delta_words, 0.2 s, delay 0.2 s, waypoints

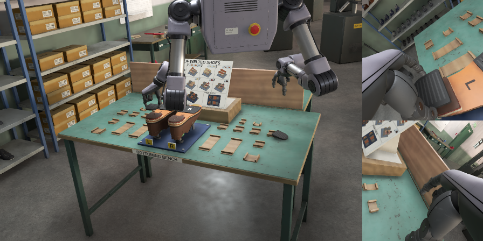R 486 617 1751, 0 99 16, -23 -16 96, 55, tips 15 -1 124, 25 94 125, 5 43 74, -11 40 66, -27 38 59. L -196 634 1679, 0 100 -2, 94 0 -33, 42, tips 15 -8 124, 24 -87 126, 5 -44 65, -12 -41 58, -27 -39 53. Base. Camera 837, -3 40 92, 100 7 0

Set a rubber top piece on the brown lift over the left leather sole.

R right 0 open 1t500500500i500501500m500500499r500500500l500500500 L left 1 down 7 close 15t501494500i499507500m500500500r500500500l500500500 B500500500
